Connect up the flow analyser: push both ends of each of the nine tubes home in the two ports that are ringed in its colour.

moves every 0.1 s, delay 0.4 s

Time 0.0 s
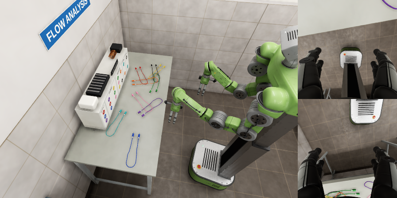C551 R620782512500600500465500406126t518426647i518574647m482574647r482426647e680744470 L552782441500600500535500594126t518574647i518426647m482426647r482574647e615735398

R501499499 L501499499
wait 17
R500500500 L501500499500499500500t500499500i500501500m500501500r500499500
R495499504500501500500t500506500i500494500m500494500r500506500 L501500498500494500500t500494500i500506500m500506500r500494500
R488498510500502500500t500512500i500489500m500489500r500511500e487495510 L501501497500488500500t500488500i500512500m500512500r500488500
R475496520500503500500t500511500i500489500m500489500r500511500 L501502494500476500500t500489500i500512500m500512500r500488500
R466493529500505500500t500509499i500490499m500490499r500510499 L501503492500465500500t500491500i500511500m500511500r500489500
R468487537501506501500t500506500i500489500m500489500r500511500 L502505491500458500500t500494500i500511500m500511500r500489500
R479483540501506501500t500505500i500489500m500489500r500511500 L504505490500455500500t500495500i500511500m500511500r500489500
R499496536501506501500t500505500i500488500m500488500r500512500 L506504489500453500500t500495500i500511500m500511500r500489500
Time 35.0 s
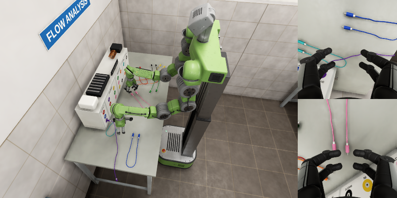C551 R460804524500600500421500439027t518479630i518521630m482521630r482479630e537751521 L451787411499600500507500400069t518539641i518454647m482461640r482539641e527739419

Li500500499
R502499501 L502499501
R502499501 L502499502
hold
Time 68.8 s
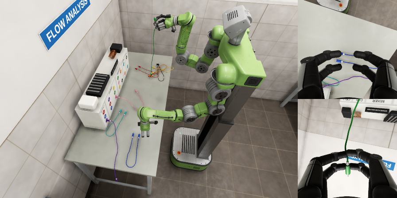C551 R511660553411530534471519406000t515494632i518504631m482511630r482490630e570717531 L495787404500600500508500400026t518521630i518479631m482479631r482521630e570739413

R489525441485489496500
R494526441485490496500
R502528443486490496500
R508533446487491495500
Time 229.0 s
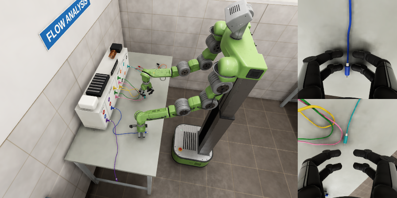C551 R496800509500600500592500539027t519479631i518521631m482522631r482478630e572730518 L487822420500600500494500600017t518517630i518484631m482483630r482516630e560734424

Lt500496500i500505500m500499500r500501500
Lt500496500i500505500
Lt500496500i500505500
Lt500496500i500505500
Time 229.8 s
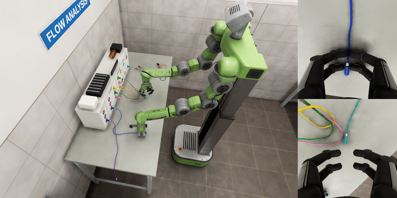C551 R495800509500600500592500539027t519479631i518521631m482522631r482478630e572730518 L487822420500600500494500600000t518510631i518494631m482486631r482514631e560734424

Lt500475476i500535461m500535468r500465468
Lt500473474i500536457m500536464r500464464
Lt501475476i500535459m500536465r500465465
Lt501475479i500535462m500535466r500465466
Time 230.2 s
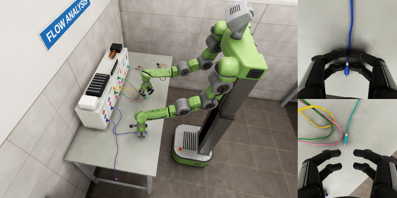C551 R496800509500600500592500539027t519479631i518521631m482522631r482478630e572730518 L487822420500600500494500600000t518508631i518495631m482488630r482511630e560734424

Lt501475480
Li500535463
Li500535461
Lt500476478i500536460
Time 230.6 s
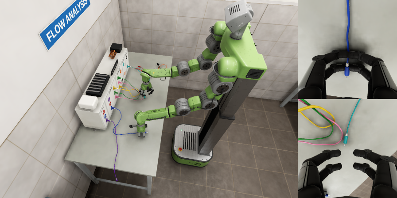C551 R495800509500600500592500539027t519479631i518521631m482522631r482478630e572730518 L487822420500600500494500600000t519507628i518496629m482489629r482511629e560734424

Li500536459
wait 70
R504499506500504500500 L501491500
R508499513500509500500 L501483500500499500500
R515499525500518500500 L502474498500491501500
R521498535500526500500 L503471496500480500500
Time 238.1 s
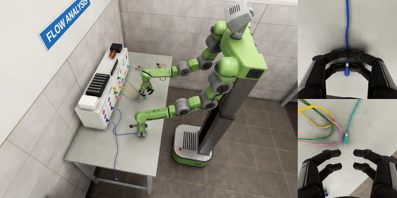C551 R495800509500600500592500539027t519479631i518521631m482522631r482478630e572730518 L487822420500600500494500600000t519506629i518495631m482489629r482511629e560734424

R526497543500532500500 L504474493500467500500
R528497547500534500500 L504480491500458500500
R529498547500535500500 L506484491500454500500
R528499546500536499500 L507485491500453500500
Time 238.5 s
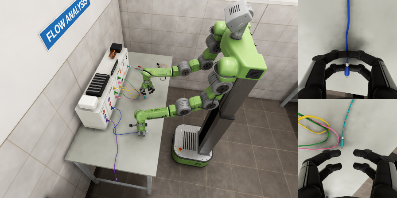C551 R499800516500600500598500522027t519479631i518521631m482522631r482478630e578733522 L487814419499600500485500599000t519506629i518495631m482489629r482511629e563733424

R528499545501536499500 L508485491500453499500
R527498545501536499500 L509485490500453499500
R527498545501536499500 L510486490500453500500
R527497544500536499500 L511487490500453500500
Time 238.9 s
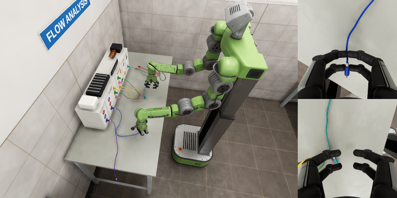C551 R510799535499600499596500473027t519479631i518521631m482522631r482478630e589738528 L489806415499600500432500574000t519506629i518495631m482489629r482511629e566733423

R527498543500536500500 L511488490500453500500
R526498543501536500500 L512489490500453500500
R525498542501536499500 L512492490500453499500
R524497542501535499500 L511493490500453499500
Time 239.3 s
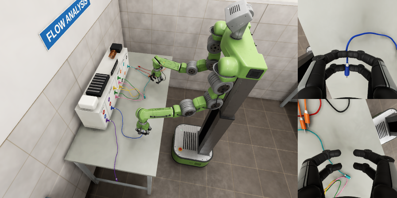C551 R521798554500600500570500428027t519479631i518521631m482522631r482478630e596740533 L492801411499600500401499515000t519506629i518495631m482489629r482511629e570735422

R523498541500535499500 L511495490500453500500e507501498
R522498541500535500500 L511496491500452500500
R521498539501534500500 L510498491500452500500
R518498535501530499500 L509500492500453500500
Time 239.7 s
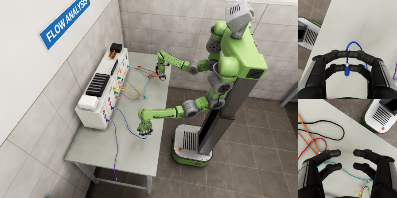C551 R532797572500600499524500403027t519479631i518521631m482522631r482478630e600741537 L497796407500600500414500449000t519506629i518495631m482489629r482511629e573737421

R513498525501521499500 L507501492500456500500
R508499515501513500500 L506501493500460500500
R504499506501506500500 L504502495500470499500
R502499502500502500500 L503501496500481499500
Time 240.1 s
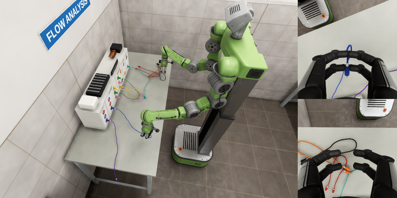C551 R540797589500600499475499403027t519479631i518521631m482522631r482478630e600742542 L501795404499600500465500406000t519506629i518495631m482489629r482511629e577738420

L501500498500491500500
hold
hold
hold
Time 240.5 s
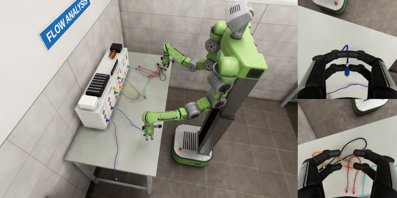C551 R543796595500600500459500409027t519479631i518521631m482522631r482478630e600742544 L503796401500600499515499401000t519506629i518495631m482489629r482511629e577740420

hold
R501499499
R500498499
hold
R501499499
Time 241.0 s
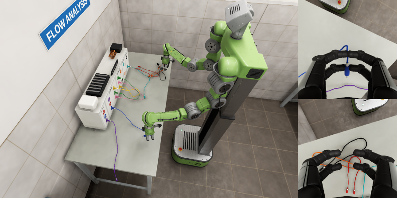C551 R543796595500600500459500409027t519479631i518521631m482522631r482478630e600742544 L502796401500600499520499402000t519506629i518495631m482489629r482511629e577740420

hold
hold
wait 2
B501500500
B503501500
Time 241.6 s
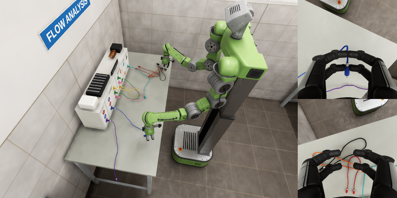C551 R543796594500600500459500409027t519479631i518521631m482522631r482478630e600742544 L502796401500600499520499402000t519506629i518495631m482489629r482511629e577740420

B504501500
B505501500
Lt499476477 B506501500
B507502500
B508502500
Lt501476478i500535460 B508502500
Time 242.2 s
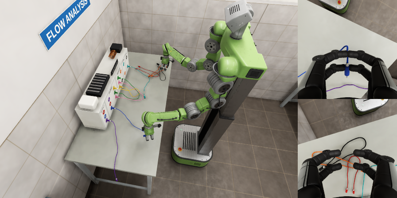C551 R542796594500600500459500409027t519479631i518521631m482522631r482478630e599742544 L501796401500600499520499402000t519506629i518495631m482489629r482511629e576740420

Lt501476479i500535461 B509502500
B510502500
B511502500
B511503500
